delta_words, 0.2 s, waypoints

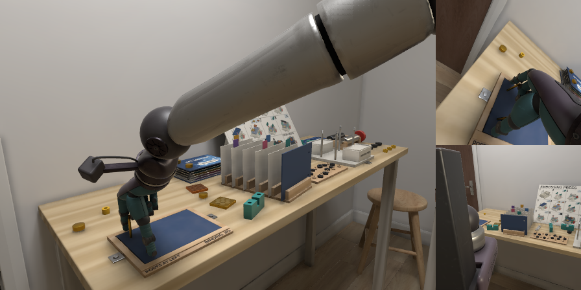R -158 271 473, 0 100 1, -64 0 77, 68, tips 15 -9 124, 14 103 124, 6 44 71, -10 41 62, -22 41 55. Base. Camera 298, -1 21 98, 100 3 0

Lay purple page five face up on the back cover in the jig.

R right 0 close 1t500500500i500500500m500500503r500500503l500500502
